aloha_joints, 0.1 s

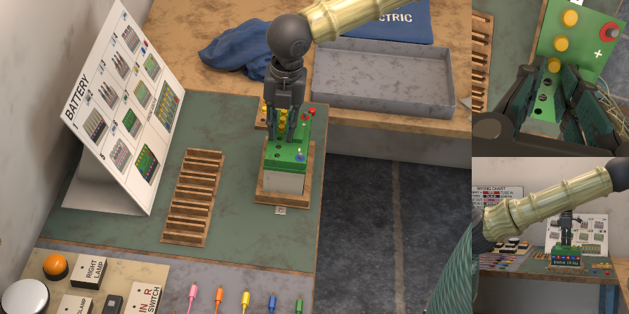R joints 130 54 51 120 -73 -76 -59, 630 -258 146, 0 -1 -100, -91 -42 0, 23. Torso joints 605. Camera 125 715 1133, 38 -60 -70, -83 -55 2
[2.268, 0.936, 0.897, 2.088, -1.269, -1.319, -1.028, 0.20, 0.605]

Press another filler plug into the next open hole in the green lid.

[2.264, 0.938, 0.902, 2.088, -1.270, -1.321, -1.027, 0.25, 0.605]
